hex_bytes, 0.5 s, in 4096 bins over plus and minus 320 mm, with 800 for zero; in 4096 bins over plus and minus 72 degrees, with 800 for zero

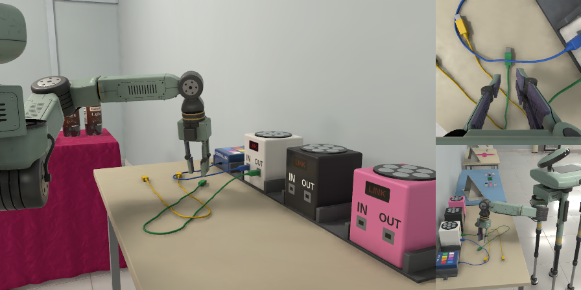R -60 273 1100, 5 98 17, 96 0 -28, 30. Base. Camera 340, 0 18 98, 100 0 0

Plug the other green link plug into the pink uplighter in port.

7F47FD894800800800BF8800800800
